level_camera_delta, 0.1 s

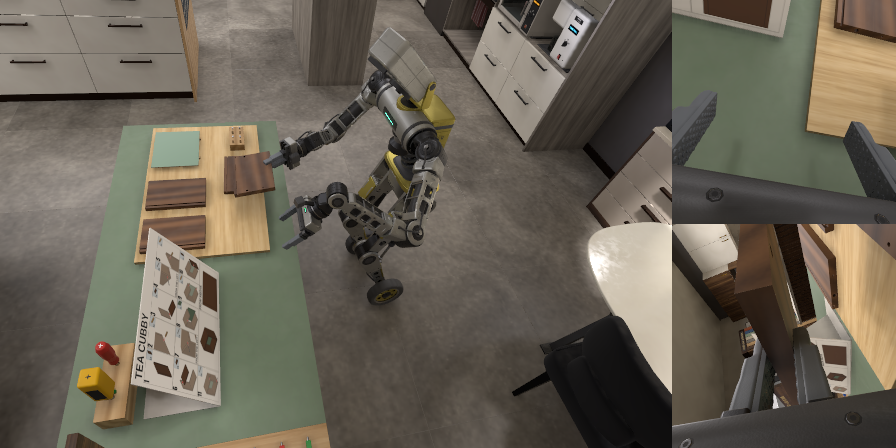R -144 1008 1089, -79 12 -60, 17 99 -2, 16. L -54 967 754, -70 71 -13, -18 0 98, 100. Base. Camera 2019, 8 77 63, 99 -11 0

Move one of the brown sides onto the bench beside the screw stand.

R486497552496501509484 L500500500500500500500 B500500500
